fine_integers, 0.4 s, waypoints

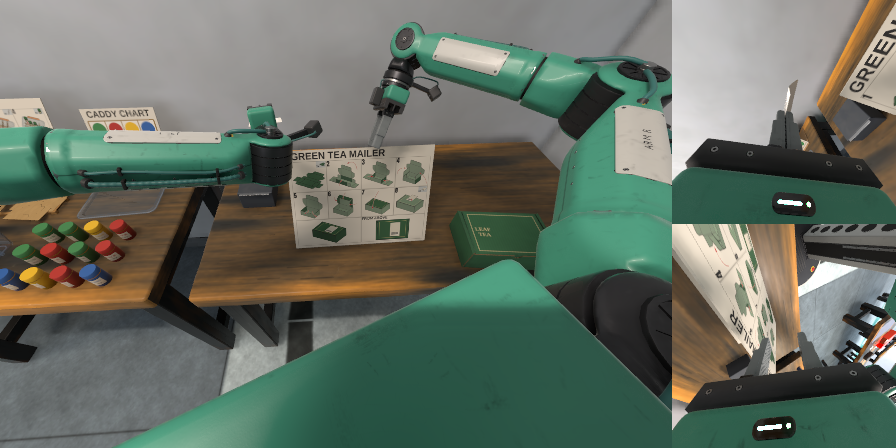R 573 -339 1093, -31 48 -82, -82 29 49, 40. L 668 -95 1148, 96 -13 -24, -24 3 -97, 0. Base. Head -24 52. Camera 125 -33 1445, 56 -25 -79, -41 -91 0
57335,-33851,109258,16129,-25233,-9481,3983,66816,-9454,114800,-13064,14945,-11745,15,0,0,0,-4170,9067

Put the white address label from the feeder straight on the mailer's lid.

57402,-33544,109319,16110,-25227,-9440,3983,66881,-9125,114777,-13095,14939,-11769,0,-1896,-3019,-724,-4149,9062
